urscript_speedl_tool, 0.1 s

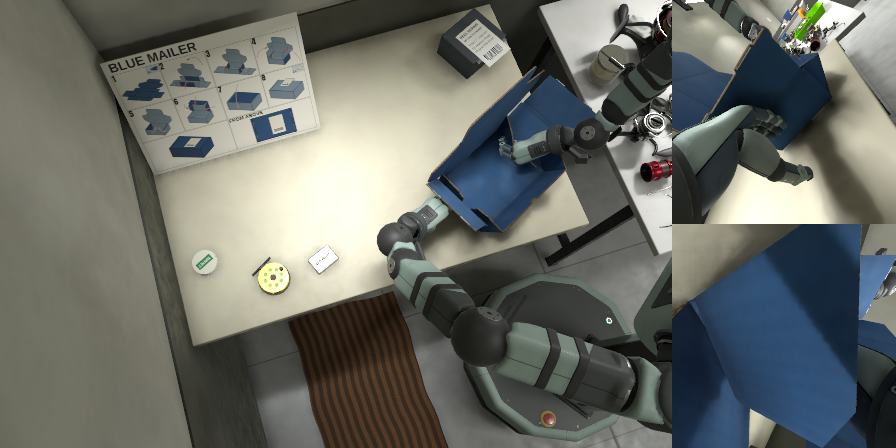R 399 1256 564, -39 72 57, -80 5 -60, 0, tips 14 30 104, 18 42 105, 3 38 102, -10 39 101. L 217 1228 372, 18 97 18, -70 25 -67, 63, tips 13 -1 104, 17 -78 106, 3 -77 105, -10 -78 103. Base. Camera 1291, -1 96 28, 100 1 0

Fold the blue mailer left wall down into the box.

speedl(in_tool([0.000, 0.000, 0.000, 0.00, 0.00, 0.00]), a=5) # right
rq_move(255) # right
set_thumb([0.000, 0.000, 0.000]) # right
set_index([0.000, 0.000, 0.000]) # right
set_middle([0.000, 0.000, 0.000]) # right
set_ring([0.000, 0.000, 0.000]) # right
speedl(in_tool([-0.002, 0.086, -0.023, 0.00, 0.00, 0.00]), a=5) # left
rq_move(54) # left
set_thumb([0.000, 0.000, 0.000]) # left
set_index([0.000, 0.000, 0.000]) # left
set_middle([0.000, 0.000, 0.000]) # left
set_ring([0.000, 0.000, 0.000]) # left
set_base([0.000, 0.000, 0.00])
